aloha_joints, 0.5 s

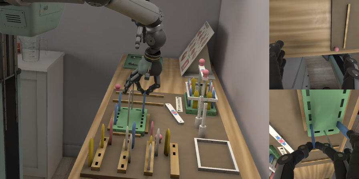R joints 97 13 -114 84 -58 21 -27, 529 10 129, -15 23 -96, -98 -19 11, 1, tips 0 -11 144, 23 77 145, 0 8 146, -23 77 145. L joints 144 74 -145 121 -82 9 -139, 407 426 228, 0 0 -100, 0 -100 0, 126, tips 0 76 145, 23 -74 147, 0 -74 147, -23 -74 147. Torso joints 804. Base. Camera 817 -1439 631, -21 92 -32, 97 24 7
[2.508, 1.292, -2.526, 2.104, -1.422, 0.165, -2.431, 1.00, 0.000, 0.076, 0.145, 0.023, -0.074, 0.147, 0.000, -0.074, 0.147, -0.023, -0.074, 0.147, 1.689, 0.231, -1.984, 1.462, -1.012, 0.370, -0.468, 0.00, 0.000, -0.011, 0.144, 0.023, 0.077, 0.145, 0.000, 0.008, 0.146, -0.023, 0.077, 0.145, 0.804, 0.000, 0.000, 0.000]

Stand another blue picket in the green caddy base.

[2.509, 1.292, -2.526, 2.104, -1.423, 0.165, -2.431, 1.00, 0.000, 0.076, 0.145, 0.023, -0.074, 0.147, 0.000, -0.074, 0.147, -0.023, -0.074, 0.147, 1.677, 0.233, -1.988, 1.469, -1.001, 0.344, -0.466, 0.00, 0.000, 0.002, 0.138, 0.023, 0.078, 0.145, 0.000, -0.012, 0.136, -0.023, 0.077, 0.145, 0.804, 0.000, 0.000, 0.000]
